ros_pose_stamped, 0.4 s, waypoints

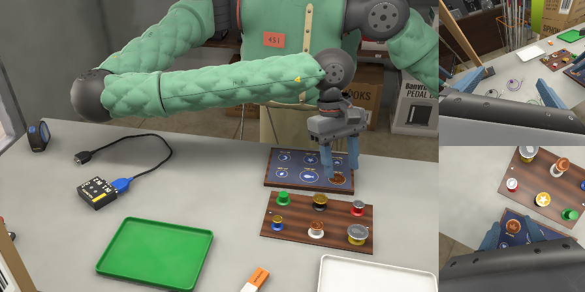R 589 180 53, 26 20 -94, 63 -78 0, 52. L 545 512 237, 86 -31 -39, -46 -81 -37, 110. Camera 1334 155 642, -77 -25 -59, -27 96 -6
right_pose: {position: {x: 0.5889, y: 0.1796, z: 0.0526}, orientation: {x: -0.929, y: -0.331, z: -0.157, w: 0.054}}
right_gripper: {position: 0.0516}
left_pose: {position: {x: 0.5451, y: 0.5120, z: 0.2374}, orientation: {x: -0.775, y: 0.309, z: -0.550, w: 0.017}}
left_gripper: {position: 0.1100}

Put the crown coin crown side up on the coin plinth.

right_pose: {position: {x: 0.5888, y: 0.1798, z: 0.0467}, orientation: {x: -0.929, y: -0.331, z: -0.158, w: 0.055}}
left_pose: {position: {x: 0.5450, y: 0.5118, z: 0.2375}, orientation: {x: -0.775, y: 0.310, z: -0.551, w: 0.017}}
